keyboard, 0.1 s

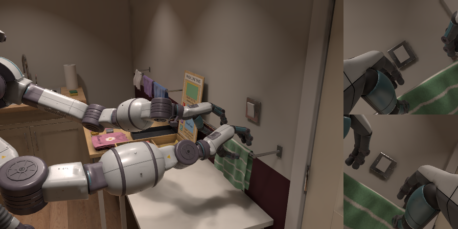R 239 442 953, 72 60 36, 53 -80 27, 41, tips 21 28 153, 30 88 155, 6 88 155. L 182 430 1120, 63 76 15, -74 64 -20, 40, tips 21 -28 153, 30 -88 154, 6 -88 154. Base. Camera 1543, 0 31 95, 100 1 0

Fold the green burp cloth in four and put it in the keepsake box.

R> d5 f3 w3 L> d4 f6 w2 x1
